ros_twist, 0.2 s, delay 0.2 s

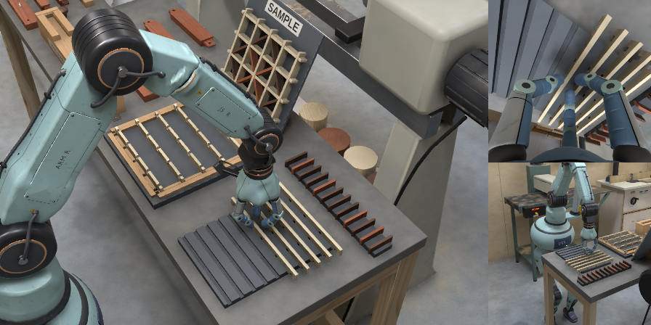R 424 -69 50, -1 -1 -100, 100 -1 -1, 20, tips 0 -18 146, 16 9 147, -15 9 146. Base. Camera -65 -781 1092, 38 59 -71, 84 -55 -1

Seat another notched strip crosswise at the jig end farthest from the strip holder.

twist: {linear: {x: -0.001, y: 0.003, z: -0.040}, angular: {x: 0.01, y: -0.03, z: 0.00}}
gripper: {position: 0.020}
thumb: {thumb_x: 0.000, thumb_y: 0.000, thumb_z: 0.000}
index: {index_x: 0.000, index_y: 0.000, index_z: 0.000}
middle: {middle_x: 0.000, middle_y: 0.000, middle_z: 0.000}
cmd_vel: {linear: {x: 0.000, y: 0.000}, angular: {z: 0.00}}
